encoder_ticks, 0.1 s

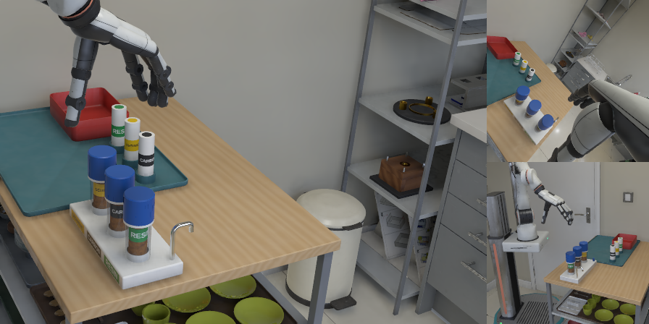R joints 62 -7 109 15 75 -95, 385 -333 377, 0 0 -100, 100 0 0, 136, tips 21 -16 175, 30 148 177, 6 149 178, -18 150 173, -40 147 146. Torso joints 556. Base. Camera -413 -1280 915, 69 56 -46, 66 -75 8
2751,1964,3288,2220,2905,967,136,21,-16,175,30,148,177,6,149,178,-18,150,173,-40,147,146,556,0,0,2048

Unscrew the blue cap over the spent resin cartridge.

2751,1964,3287,2219,2906,967,136,21,-15,175,30,148,177,6,149,178,-18,150,173,-40,147,146,556,10,19,2033
